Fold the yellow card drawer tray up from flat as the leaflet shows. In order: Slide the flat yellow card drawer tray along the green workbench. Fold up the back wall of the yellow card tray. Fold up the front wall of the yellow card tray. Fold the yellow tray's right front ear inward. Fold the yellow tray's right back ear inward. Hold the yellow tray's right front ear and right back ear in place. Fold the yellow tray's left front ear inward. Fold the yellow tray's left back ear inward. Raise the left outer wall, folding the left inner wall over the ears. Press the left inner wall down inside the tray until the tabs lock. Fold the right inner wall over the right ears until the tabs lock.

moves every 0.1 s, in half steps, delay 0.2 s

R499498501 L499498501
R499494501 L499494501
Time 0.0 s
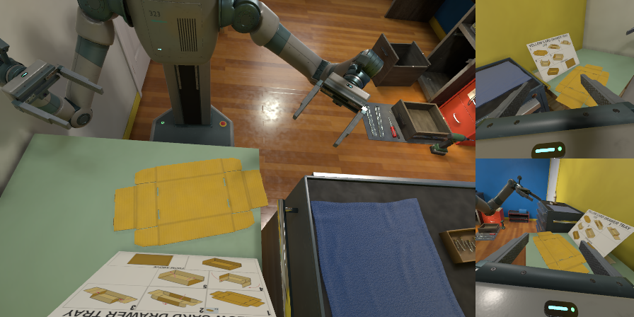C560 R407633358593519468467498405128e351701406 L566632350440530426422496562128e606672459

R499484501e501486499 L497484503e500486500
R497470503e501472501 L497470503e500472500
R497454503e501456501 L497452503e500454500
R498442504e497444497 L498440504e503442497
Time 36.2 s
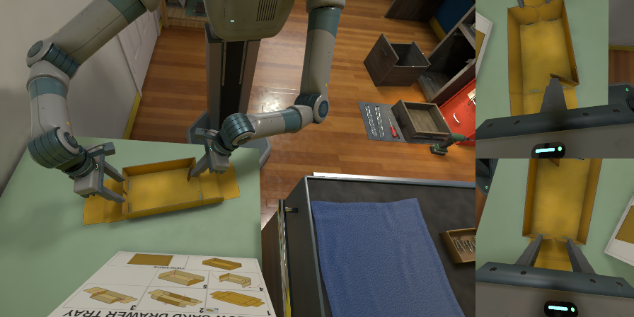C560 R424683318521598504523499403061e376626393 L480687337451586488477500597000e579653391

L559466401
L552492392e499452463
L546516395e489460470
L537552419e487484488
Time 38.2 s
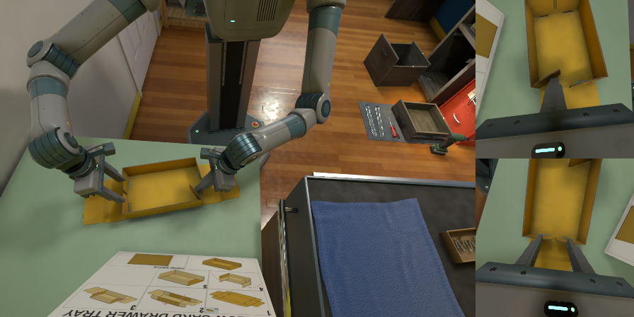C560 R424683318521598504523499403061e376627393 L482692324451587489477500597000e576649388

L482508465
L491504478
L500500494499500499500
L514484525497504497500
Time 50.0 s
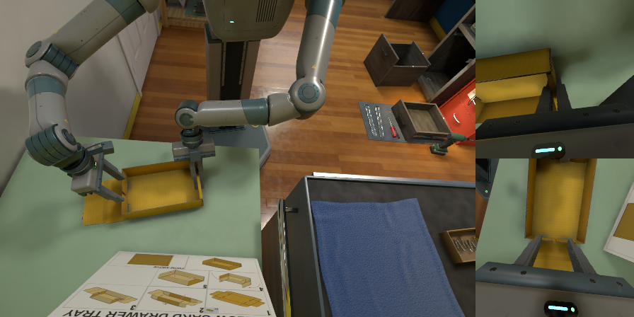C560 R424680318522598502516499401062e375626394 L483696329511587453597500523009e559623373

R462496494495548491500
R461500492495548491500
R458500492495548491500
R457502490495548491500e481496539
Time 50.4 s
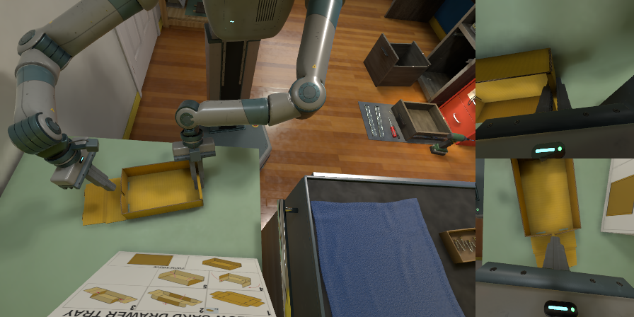C560 R418677317526596493490496401000e370622400 L483696329511587453597500523009e559623373

R457502490495546491500
R457506490495546491500
R457506490493546493500
R457510490493548493500
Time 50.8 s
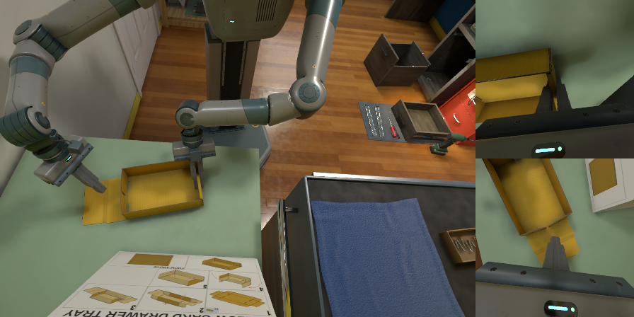C560 R411678315528595484464494407000e366621407 L483696329511588453597500523009e559623373

R459512491493548493500
R461514489496548493500
R462516488495548491500
R462520488493548493500e506528527
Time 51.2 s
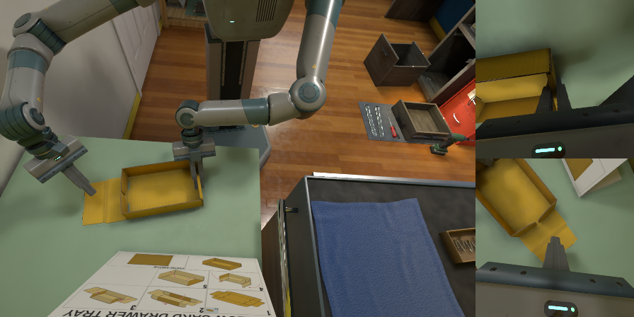C560 R404680314526593473440494420000e364620414 L483696329511587453597500523009e559623373

R464524489493548493500e508534527
R465524488495546494500e511538522
R467526487496546493500e513538518
R467526487493546493500
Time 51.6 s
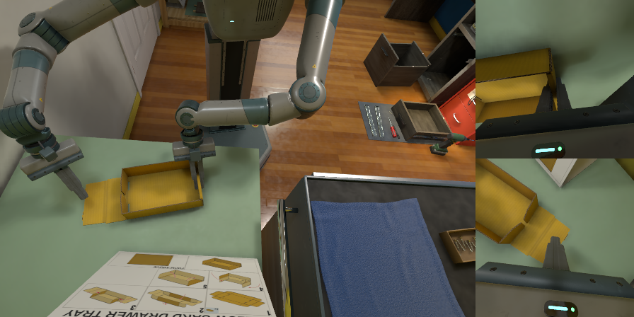C560 R397683311522591464420496440000e364623419 L483696329511587453597500523009e559623373

R467528487493546493500
R471524488495542494500
R476518492496534496500
R485510495497522497500
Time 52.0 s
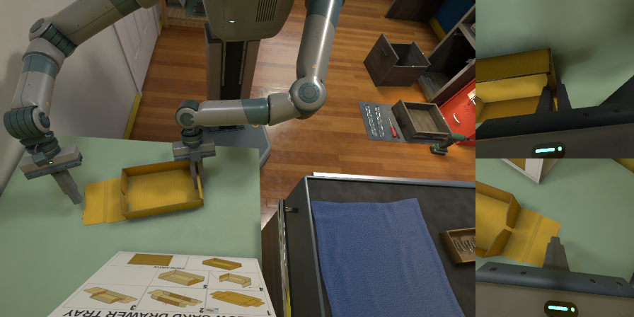C560 R392688309516589456407498462000e366629422 L483696329511587453597500523009e559623373

hold
hold
hold
hold
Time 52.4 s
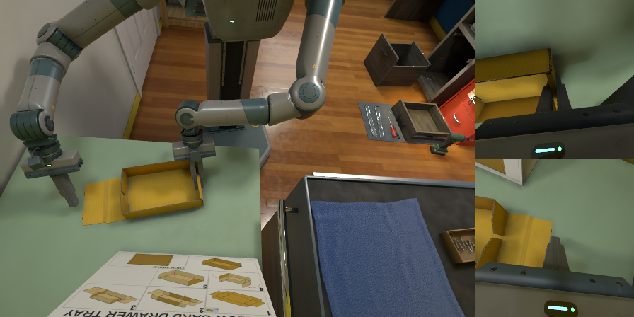C560 R389690308511587453403500477000e368633423 L483696329511587453597500523009e559623373

R501516499
R500532497500498500500
R500542497
R501536499
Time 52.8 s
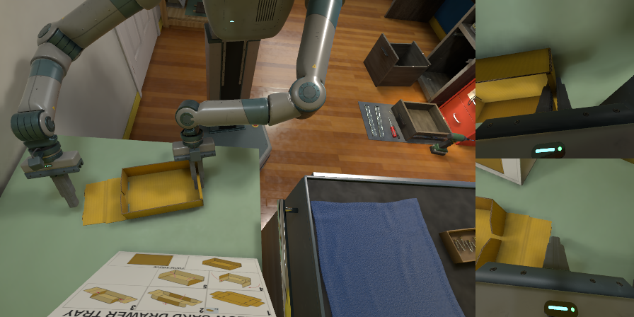C560 R388692307511587453403500477000e368633423 L483696329511587453597500523009e559623373

R508524503
R515510505
R519502507
R524500508
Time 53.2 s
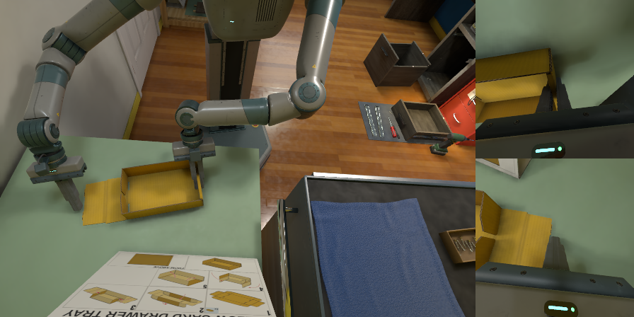C560 R389697307511587453403500476000e370636423 L483696329511587453597500523009e559623373

R522494507
R518488505
R515480505
R515472505
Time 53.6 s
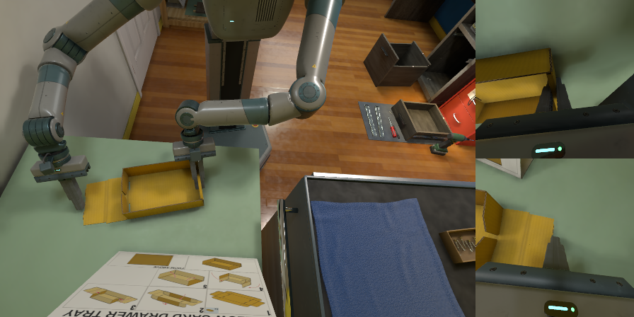C560 R391697307510587453403499477000e370636424 L484696329512587453597499523009e559623373

R515466505502498487500
R518460505504498478500
R519460507508500466500
R519462507511500461500
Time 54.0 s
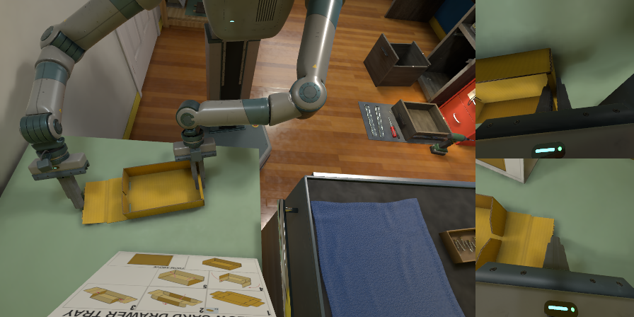C560 R392693308512587453403501477000e369635423 L484696329512587453597499523009e560623373

R522470507509500459500
R528478507509498459500
R543492512508498461500e519528491
R557502516509500462500
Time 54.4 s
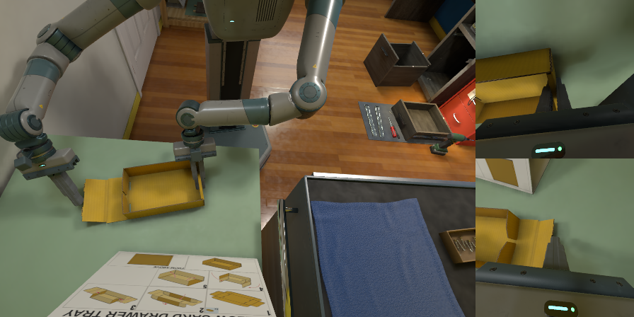C560 R394687308529585457405521478000e368633422 L484696329512587453597499523009e560623373

R561496518509500468500
R556484515507500475500
R546464513504498480500
R543458512504498483523
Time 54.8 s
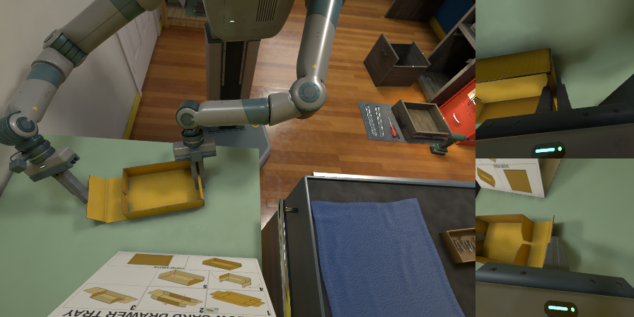C560 R402687310545580461411540479000e370637422 L484696329512587453597499523009e560623373

R543462512504500486500
R540470512502500490540
R542478514500500494527
R542486514500500497521
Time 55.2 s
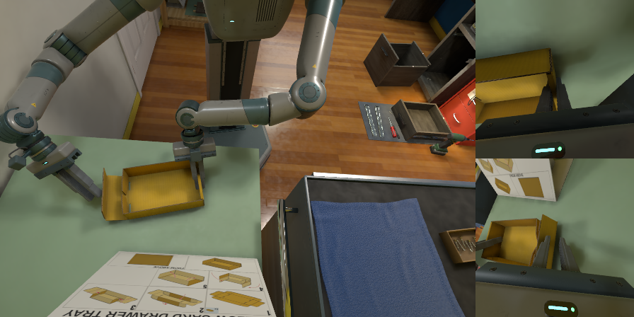C560 R408681312552577463415548480037e371637421 L484696329512587453597499523009e559623373

R546490513
R549494513500498500507
R553496514e510516499
R557500516500500500483
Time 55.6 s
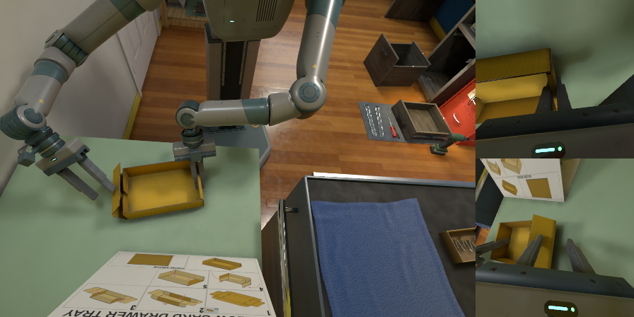C560 R415679313553576463416550480068e371638423 L484696329512587453597499523009e559623373

R563510516
R561520518
R546518513
hold
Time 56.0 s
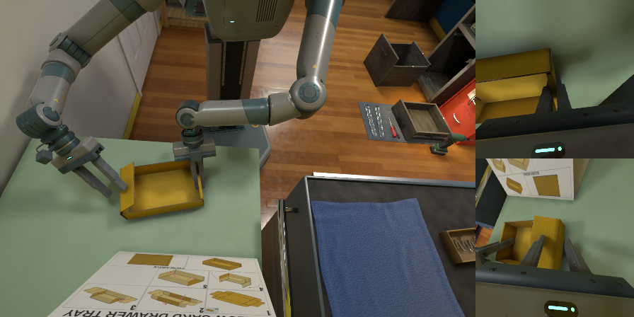C560 R424679315553576463415550480051e372640423 L484696329512587453597499523009e559623373

hold
hold
hold
R503506503498498513500
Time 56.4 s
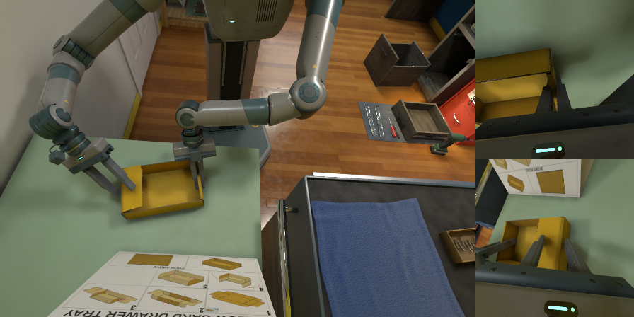C560 R428681316553576463416550480050e373642424 L484696329512587453597499523009e559623373

R505512503494498527500
R505520503491500538500
R504526502489500542497
R501532501489500542500
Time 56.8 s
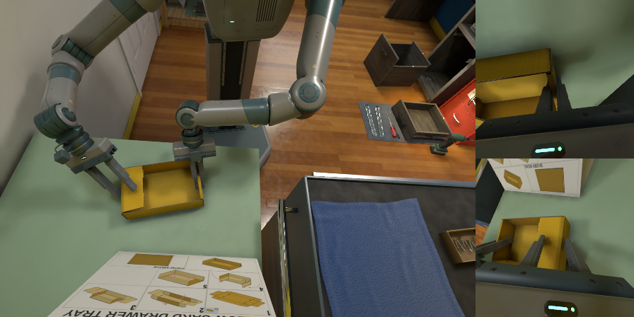C560 R429682317547579462412542479050e373641423 L484696329512587453597499523009e559623373

R497536500489500542495
R496538501489500539500
R496536501491500538493
R494528500493500531494
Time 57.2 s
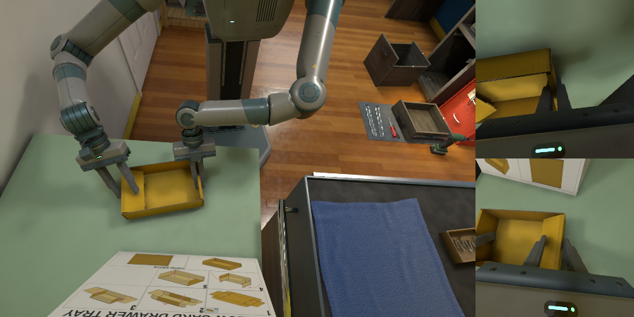C560 R429688317528586457405519477043e373641422 L484696329511587453597499523009e559623373

R494524500494500524495
R487512498
R483502496498500507500
R483496496
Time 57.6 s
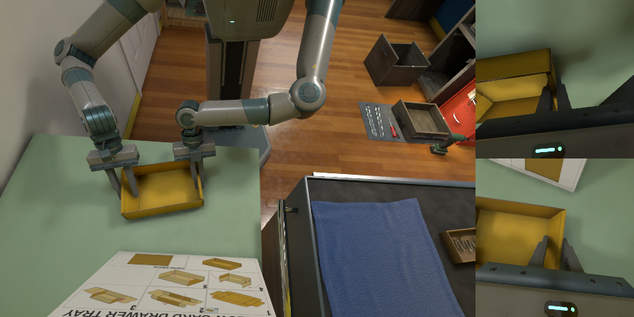C560 R428692316513587453403502477032e375643420 L484696329511588453597500523009e559624373

hold
hold
R496494501499500501468
hold
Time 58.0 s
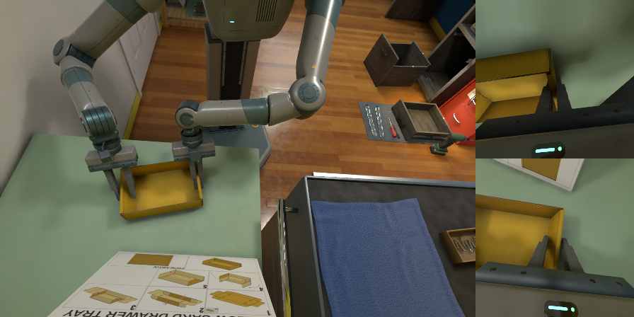C560 R426693316512587453403501476032e375643420 L483696329511588453597500523009e559624373

hold
R499500501
R504502502
R505510503
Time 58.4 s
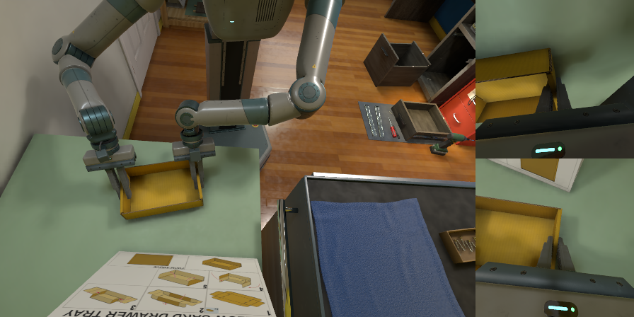C560 R425692316512587453403501477009e374642420 L483696330511588453597500523009e559624373

R505520503
R505530503
R505540503
R505548503
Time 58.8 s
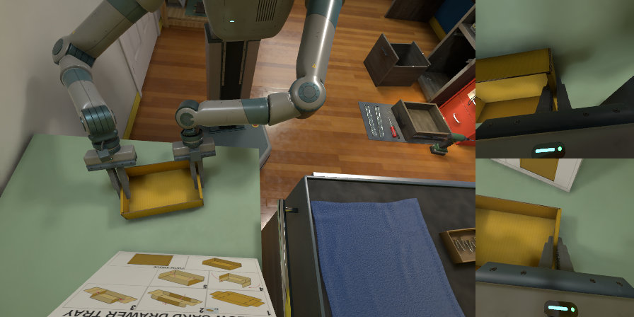C560 R425692316511587452403499477008e374642420 L483696330511588453597500523009e559624373

R505550503
R504546504
hold
R504526504
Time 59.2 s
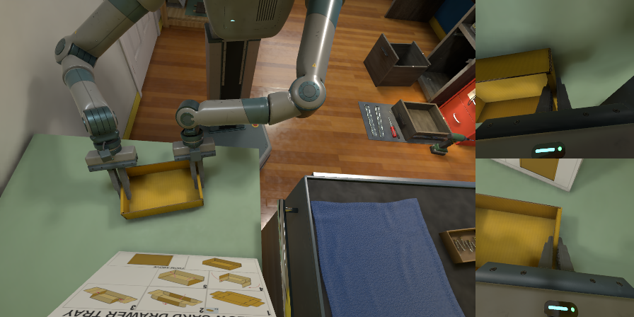C560 R425694316511586451403499477009e375643421 L483696330511588453597500523009e559624373

R505510503
R505506503
hold
hold
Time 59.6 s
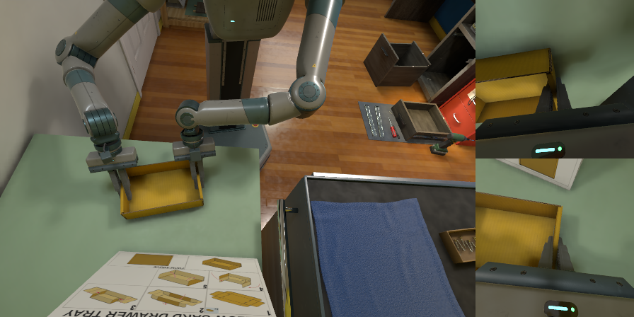C560 R425695316511587451403499477009e375644421 L483696330511588453597500523009e559624373

hold
R503502503
R503498503503500500531 L499500501500500500531
R503494503 L499496501
R503480503 L499480501
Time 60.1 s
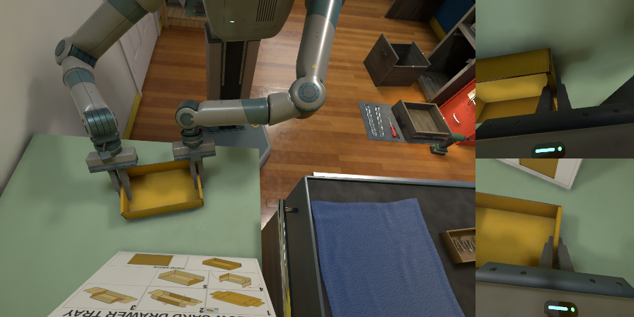C560 R425695316511587451403499477009e375644421 L483696330511588453597500523011e559624373

R501440501 L499440501e502476490
R498400504 L503400503499500501500e508456482
R486374502500496500500 L512372508499504501500e523442474
R470368503500490500500e457422482 L529366517499508501500e541434471
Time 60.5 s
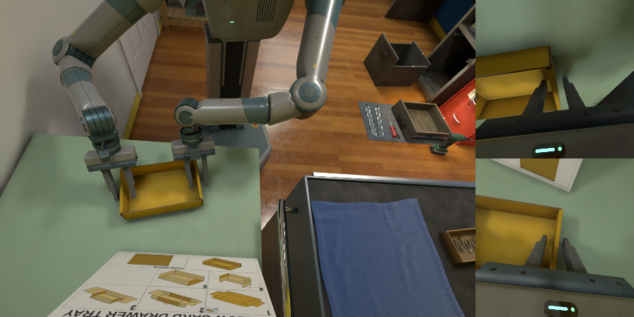C560 R425690316511587452403500477040e374642420 L483691329511588453597500523040e559622372

R446378503500482500500e448412501 L551374527499516499500e568438474
R428390503499476499500e448410517 L569386535499522499500e591422473
R426408501499476499500 L573406537499524499500e592414474
R436428501499478499500 L565428533499520499500
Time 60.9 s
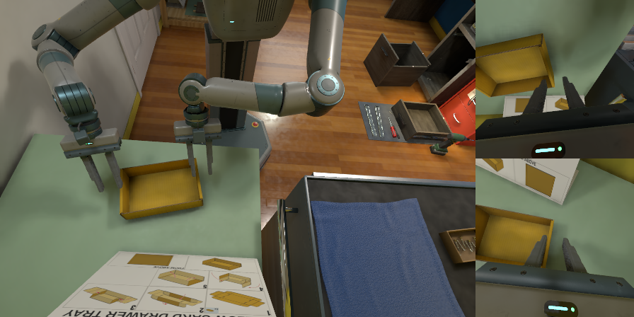C560 R419670316514587453404499471040e368630418 L488671332508587452599501517040e566613368

R460454501 L543456524499514499500
hold
hold
R497496503
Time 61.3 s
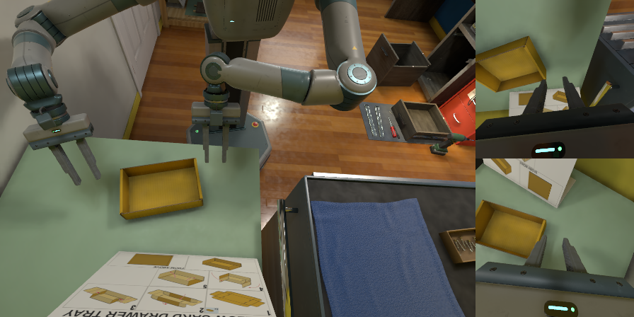C560 R409659316520587454408500460040e362620422 L497659337503587450600501506040e579601364

L503498503
hold
hold
hold
hold
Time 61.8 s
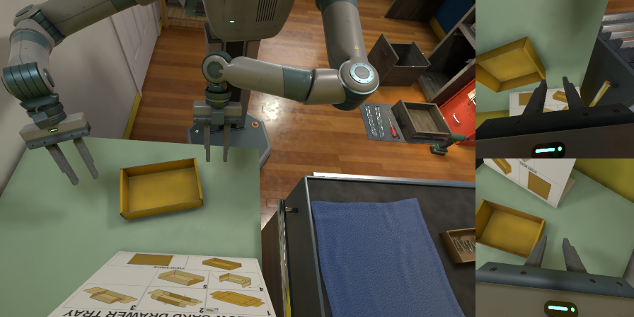C560 R409659316520587454408500460040e361619422 L498659337503587450600500506040e580600364

L501498504
L502498506
hold
L503498503
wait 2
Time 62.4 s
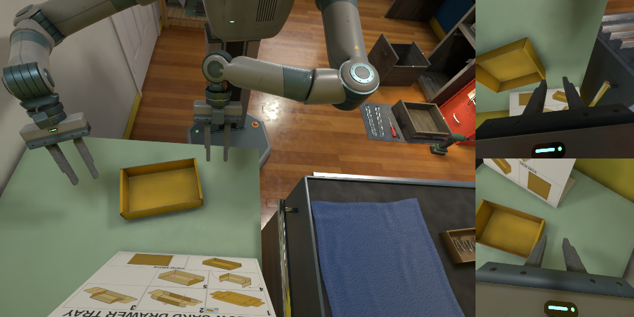C560 R409659316520587454408500460040e361619422 L498659337503587450600500506040e581600364

hold
hold
hold
hold
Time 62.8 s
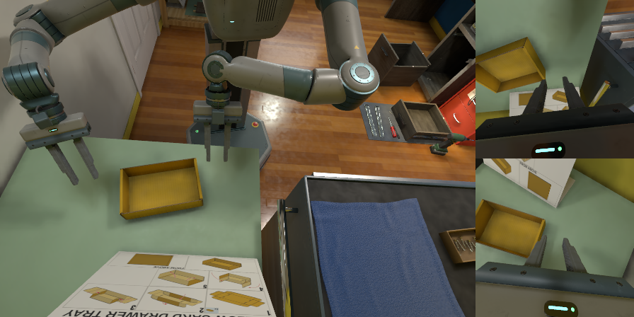C560 R409659316520587454408500460040e361619422 L498659337503587450600500506040e581600364

hold
hold
hold
hold
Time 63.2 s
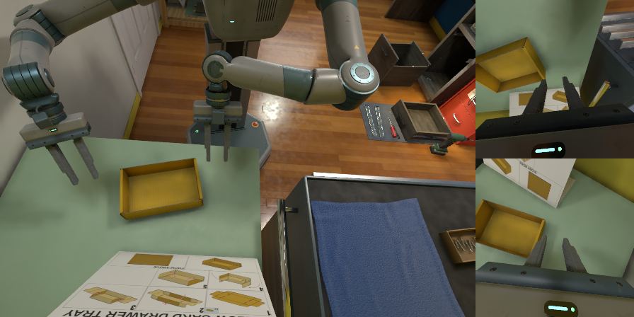C560 R409659316520587454408500460040e361619422 L498659337503587450600500506040e581600364

done
